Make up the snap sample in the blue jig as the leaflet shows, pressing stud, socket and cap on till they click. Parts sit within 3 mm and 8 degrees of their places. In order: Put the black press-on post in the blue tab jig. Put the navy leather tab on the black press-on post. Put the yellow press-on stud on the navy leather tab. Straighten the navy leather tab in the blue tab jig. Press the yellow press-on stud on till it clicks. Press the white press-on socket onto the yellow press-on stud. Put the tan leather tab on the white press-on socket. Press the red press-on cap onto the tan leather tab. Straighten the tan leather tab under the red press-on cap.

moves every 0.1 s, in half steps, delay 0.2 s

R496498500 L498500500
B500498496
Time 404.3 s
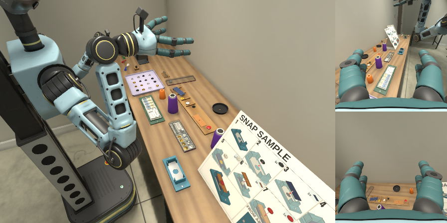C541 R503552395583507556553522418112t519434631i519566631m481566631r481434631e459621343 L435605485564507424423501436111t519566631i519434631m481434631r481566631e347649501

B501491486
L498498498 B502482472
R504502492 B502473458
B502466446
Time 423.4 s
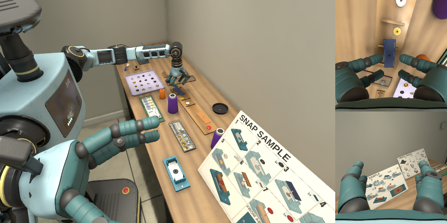C541 R492552280600507504502522403112t519434631i519566631m481566631r481434631e427621259 L509661489503600499415502447027t519522609i519478609m481478609r481522609e431609488

hold
hold
hold
hold
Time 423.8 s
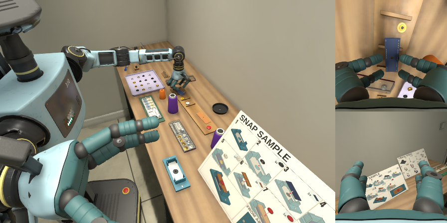C541 R492552280600507504502522403112t519434631i519566631m481566631r481434631e427621259 L509667491500600500415500447027t519522609i519478609m481478609r481522609e433610486

hold
L498498497
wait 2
L499498498
hold
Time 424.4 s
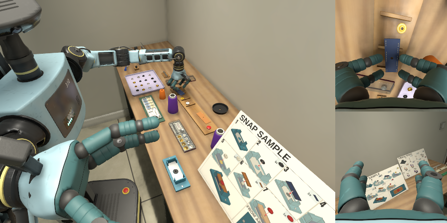C541 R492552280600507503502522403112t519434631i519566631m481566631r481434631e427621259 L510667490500600500415500447027t519522609i519478609m481478609r481522609e433610486

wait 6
L496512501500502500500
L496526501
L496532501
L497530499
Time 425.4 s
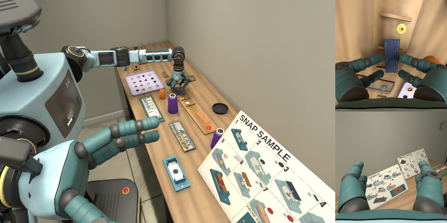C541 R492552280600507504502522403112t519434631i519566631m481566631r481434631e427621259 L509668490500600500415500448027t519522609i519478609m481478609r481522609e433610486

L497518499
hold
L497502499
hold
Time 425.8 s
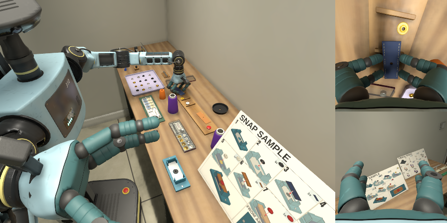C541 R492552280600507504502522403112t519434631i519566631m481566631r481434631e427621259 L509672490500600500415500448027t519522609i519478609m481478609r481522609e433612485

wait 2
Lt500495500i500505500m500505500r500495500
hold
Lt500495500i500505500m500505500r500495500
Lt500499500i500501500m500501500r500499500
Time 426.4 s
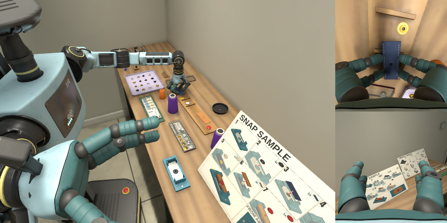C541 R492552280600507504502522403112t519434631i519566631m481566631r481434631e427621259 L509673490500600500415500448024t519520609i519480609m481480609r481521609e433612485

Lt500498498i500503498m500503498r500497498
Lt500496497i500506496m500506496r500495496
L500496500i500507496r500494496
L499490498t500495497r500493496
L499482498m500506496
L497474499
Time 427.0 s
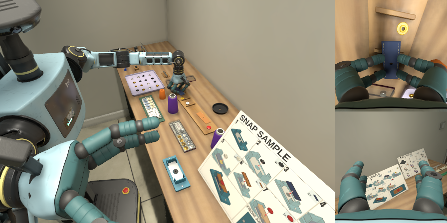C541 R492552280600507504502522403112t519434631i519566631m481566631r481434631e427621259 L509672490500600500415500448020t519518609i519482609m481482609r481518609e433612485

L498474501
L498482501
hold
hold
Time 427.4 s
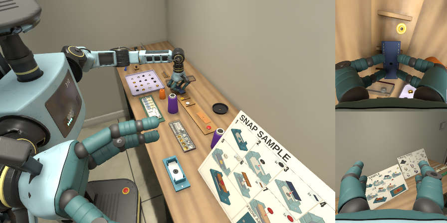C541 R492552280600507503502522403112t519434631i519566631m481566631r481434631e427621259 L509669490500600500415500448020t519518609i519482609m481482609r481518609e433611486

hold
L498476489502500496500
L501452476505502492500
L504424455506504484500
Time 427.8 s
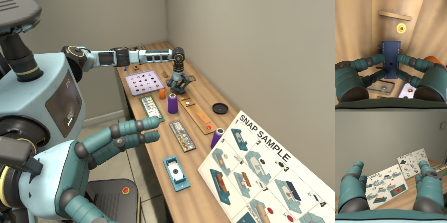C541 R492552280600507504502522403112t519434631i519566631m481566631r481434631e427621259 L509668490500600500415500448020t519518609i519482609m481482609r481518609e433611486

L506406432507506478500
L503400414508506476500e484488513
L501404399507506474500e492494505
L498414387504506473500
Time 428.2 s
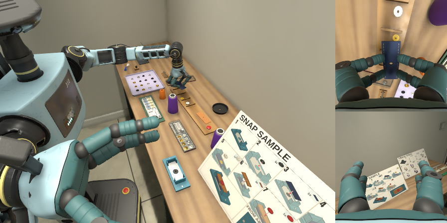C541 R492552280600507503502522403112t519434631i519566631m481566631r481434631e427621259 L510657484508600503414509450020t519518609i519482609m481482609r481518609e430608488

L493426380502508475500
L488440372500508478500
L484454367498508482500
L483470361494508487500
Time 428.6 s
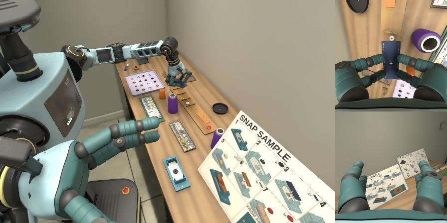C541 R492552280600507503502522403112t519434631i519566631m481566631r481434631e427621259 L511641463525597507415526454020t519518609i519482609m481482609r481518609e429607489

L480482360490508492500
L480494360488508496500
L478504361488508500500
L480514360489508505500e554534436
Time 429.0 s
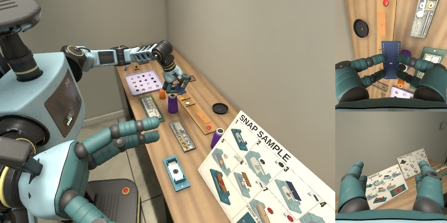C541 R492552280600507503502522403112t519434631i519566631m481566631r481434631e427621259 L508636439533594503415531457020t519518609i519482609m481482609r481518609e434609485

L481520362490508507500e556534425
L481528362490506511500e558520421
L481532364494506513500e557506422
L482536366495506515500
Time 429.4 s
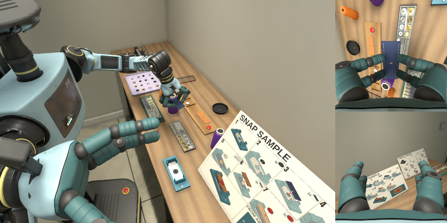C541 R492552280600507503502522403112t519434631i519566631m481566631r481434631e427621259 L505638415530595496412526459020t519518609i519482609m481482609r481518609e443614475

L483542368497506517500
L486546368500506519500
L488550369501504521500
L489552371504504521500
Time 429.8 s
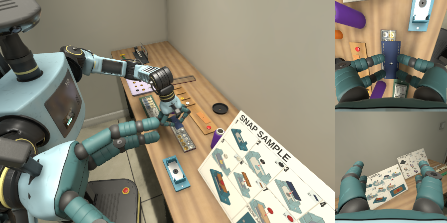C541 R492552280600507503502522403112t519434631i519566631m481566631r481434631e427621259 L502645392521598493409517462020t519518609i519482609m481482609r481518609e453616460

L491556372506504520500e523502370
L493558376508504519500e513498363
L494558385508504516500
L496558414506504513500
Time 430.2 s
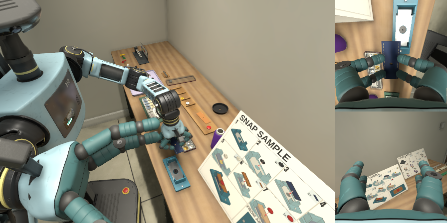C541 R492552279600507503502522403112t519434631i519566631m481566631r481434631e427621259 L501654369508600497407506464020t519518609i519482609m481482609r481518609e459616439

L497554447
L497538478
L499520496
hold
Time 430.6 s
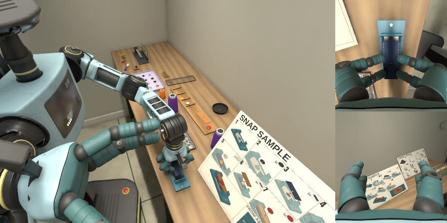C541 R492552279600507503502523403112t519434631i519566631m481566631r481434631e427621259 L500664355500600501406500466020t519518609i519482609m481482609r481518609e459615420

hold
L498500501500500500500
hold
hold
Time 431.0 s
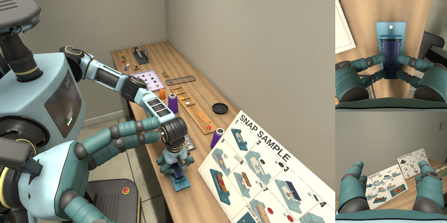C541 R492552280600507503502522403112t519434631i519566631m481566631r481434631e427621259 L500666355500600500406500466020t519518609i519482609m481482609r481518609e459616419

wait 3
L498498504
hold
hold
L498500504
hold
hold
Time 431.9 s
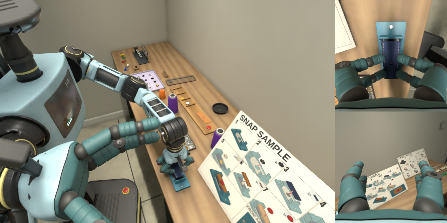C541 R492552280600507504502522403112t519434631i519566631m481566631r481434631e427621259 L500666355500600500406500466020t519518609i519482609m481482609r481518609e459616419

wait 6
L497508502500498500500
L497518502
L498528501
L498530501
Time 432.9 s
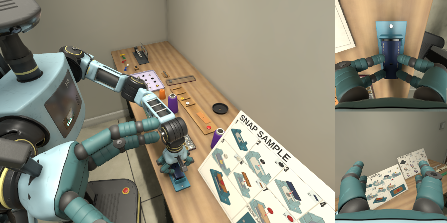C541 R492552280600507504502522403112t519434631i519566631m481566631r481434631e427621259 L500667355500600500406500466020t519518609i519482609m481482609r481518609e459616419

L498528501
L498522501
L498514501
hold
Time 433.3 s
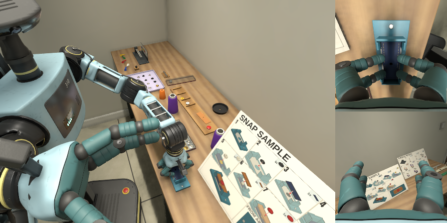C541 R492552279600507504502522403112t519434631i519566631m481566631r481434631e427621259 L500672355500600501406500465020t519518609i519482609m481482609r481518609e458617419

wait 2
Lt500497498i500505497m500505497r500495498
Lt500499499i500502499m500502499r500498499
Lt500501500i500499500m500499500r500501500
Lt500503500i500496500m500496500r500503500
Lt500503500r500504500
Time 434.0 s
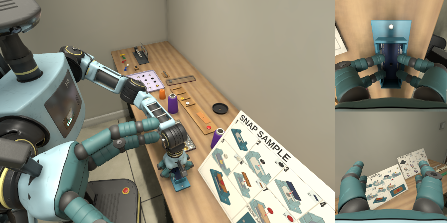C541 R492552280600507504502522403112t519434631i519566631m481566631r481434631e427621259 L500673355500600500406500465020t519518609i519482609m481482609r481518609e458618419

Lt500503500i500497500m500497500r500503500
hold
hold
hold
L497490502t500499500i500501500m500501500r500499500
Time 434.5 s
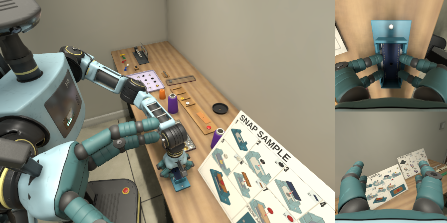C541 R492552280600507504502522403112t519434631i519566631m481566631r481434631e427621259 L500673355500600500406500465027t519522609i519478609m481478609r481522609e458618419

L498480504
L499462510499500498500
L503446522498500497500
L511436553492498491500e508500564
L517432584488498486500e503508599
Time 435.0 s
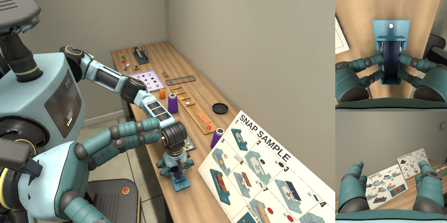C541 R492552279600507504502522403112t519434631i519566631m481566631r481434631e427621259 L500670355500600500406500465026t519521609i519479609m481479609r481521609e458617420

L522434610485498481500e495510620
L525434622487498480500e488502625
L529436624490498481500e483494616
L533436624492498481500
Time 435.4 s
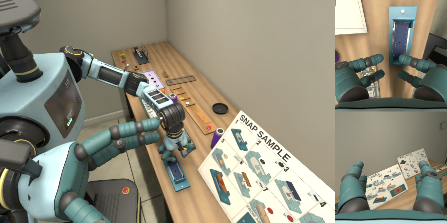C541 R492552280600507504502522403112t519434631i519566631m481566631r481434631e427621259 L503659367508600494407505464025t519521609i519479609m481479609r481521609e459618434

L537438622495498482500
L539440622498498482500
L541444624502498484500
L542446626504496488500
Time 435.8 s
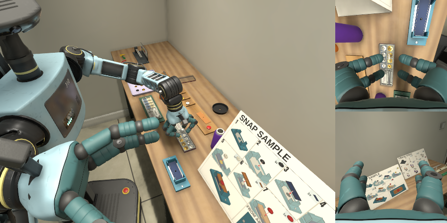C541 R492552280600507504502522403112t519434631i519566631m481566631r481434631e427621259 L509648387520597489408514463025t519521609i519479609m481479609r481521609e456616454

L542452626505496490500e476474559
L543460627506496491500e476476551
L539472630e474480548
L536484635502498499500
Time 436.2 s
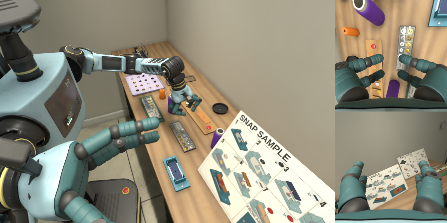C541 R492552280600507504502522403112t519434631i519566631m481566631r481434631e427621259 L517639409528596490410522461025t519521609i519479609m481479609r481521609e451611467

L528502637498498504500
L518520637494498509500
L504540631488500510500
L491558625484502513500
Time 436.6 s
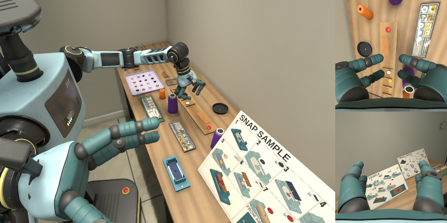C541 R492552280600507504502522403112t519434631i519566631m481566631r481434631e427621259 L523636431529595491411523461025t519521609i519479609m481479609r481521609e446608476

L479572617480502513500
L469584609477502513500
L462590599474502512500
L460590586476502511500
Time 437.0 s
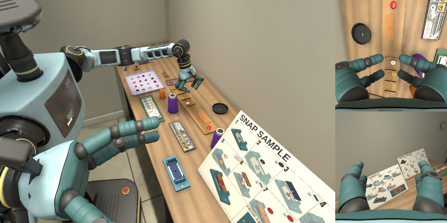C541 R492552280600507504502522403112t519434631i519566631m481566631r481434631e427621259 L523645453522596482409513460025t519521609i519479609m481479609r481521609e439608482

L468582561483502507500
L479568538491500504500
L489544517
hold
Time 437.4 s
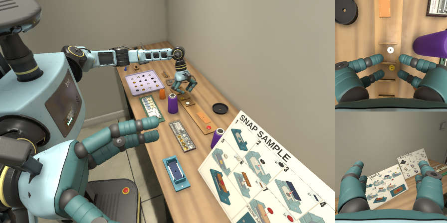C541 R492552280600507504502522403112t519434631i519566631m481566631r481434631e427621259 L517660468515594468408501460025t519521609i519479609m481479609r481521609e432611486

hold
hold
hold
hold
